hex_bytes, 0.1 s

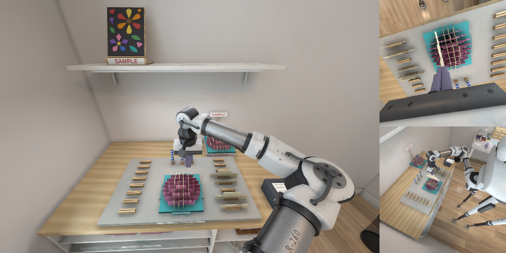R -7 413 402, 0 100 1, -100 0 -1, 0. Base. Camera 620, 0 49 87, 100 0 0

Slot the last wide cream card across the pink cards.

80A80980D8047FC7F4FF1800800800
